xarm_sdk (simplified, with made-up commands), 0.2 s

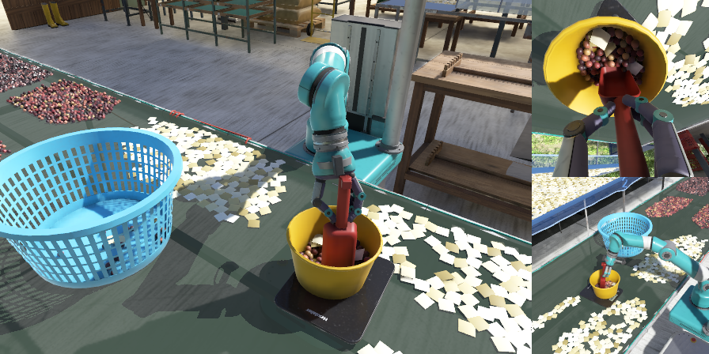R 541 304 159, 17 33 -93, -70 70 11, 10, tips 0 -12 121, 10 9 122, -10 16 122. Camera 1053 545 608, -65 -52 -55, -62 79 -2
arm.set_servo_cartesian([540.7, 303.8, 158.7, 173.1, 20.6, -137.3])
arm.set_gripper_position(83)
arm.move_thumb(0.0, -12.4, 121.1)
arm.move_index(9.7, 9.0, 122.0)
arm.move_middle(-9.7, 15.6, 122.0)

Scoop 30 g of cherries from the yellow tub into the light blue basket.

arm.set_servo_cartesian([535.6, 296.2, 160.5, 172.6, 18.1, -139.9])
arm.set_gripper_position(0)
arm.move_thumb(0.0, 11.6, 107.1)
arm.move_index(9.7, -2.0, 117.0)
arm.move_middle(-9.7, -13.4, 106.0)
